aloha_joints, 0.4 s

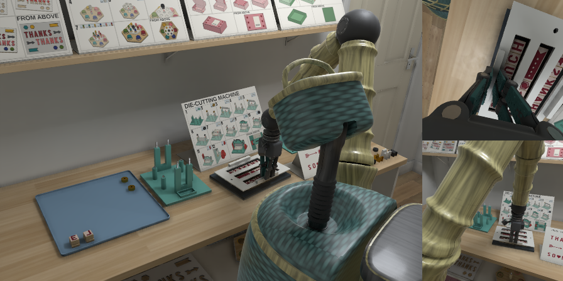R joints 164 27 -27 122 -29 -34 88, 511 -546 70, -1 0 -100, 99 -16 -1, 12. Torso joints 527. Camera -225 672 914, 58 -68 -45, -75 -66 3
[2.860, 0.477, -0.473, 2.126, -0.498, -0.600, 1.544, 0.10, 0.527]

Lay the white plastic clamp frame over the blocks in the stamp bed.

[2.848, 0.480, -0.474, 2.128, -0.499, -0.580, 1.544, 0.00, 0.528]
